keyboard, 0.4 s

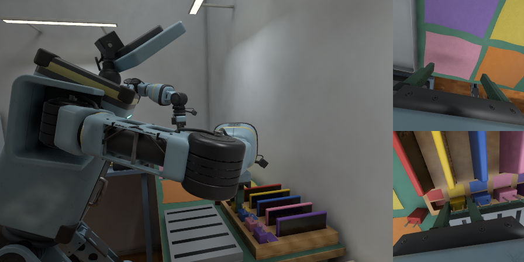R 114 326 648, 0 100 1, 22 1 -98, 37. L -91 193 1152, 0 100 0, 20 0 -98, 110. Base. Camera 1176, 0 13 99, 100 3 0

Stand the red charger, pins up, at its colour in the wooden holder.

R> r17
